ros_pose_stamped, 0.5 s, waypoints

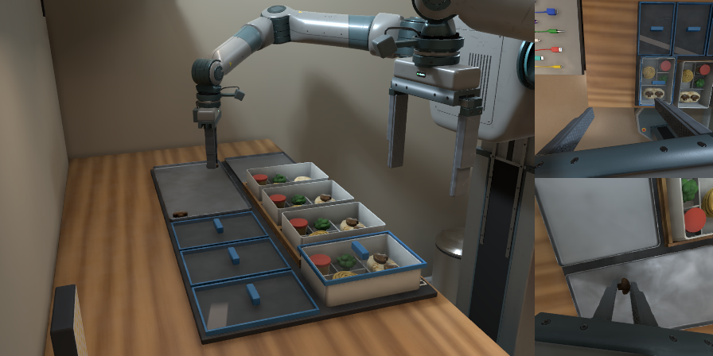R 613 -445 901, 0 0 -100, 49 87 0, 27. L 552 347 1116, 0 0 -100, 0 -100 0, 128. Base. Camera 1098 928 1399, -40 -84 -35, -90 44 -2
right_pose: {position: {x: 0.6133, y: -0.4446, z: 0.9010}, orientation: {x: 0.252, y: 0.968, z: 0.000, w: 0.002}}
right_gripper: {position: 0.0267}
left_pose: {position: {x: 0.5522, y: 0.3473, z: 1.1156}, orientation: {x: 1.000, y: 0.001, z: -0.001, w: 0.001}}
left_gripper: {position: 0.1280}
base: {forward: 0.0000, left: 0.0000, turn_left: 0.000}

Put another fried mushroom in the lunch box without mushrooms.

right_pose: {position: {x: 0.5301, y: -0.3371, z: 0.9338}, orientation: {x: 0.546, y: 0.838, z: 0.000, w: -0.001}}
right_gripper: {position: 0.0265}
left_pose: {position: {x: 0.5519, y: 0.3477, z: 1.1151}, orientation: {x: 1.000, y: 0.001, z: -0.001, w: 0.001}}
base: {forward: 0.0000, left: -0.0001, turn_left: 0.000}
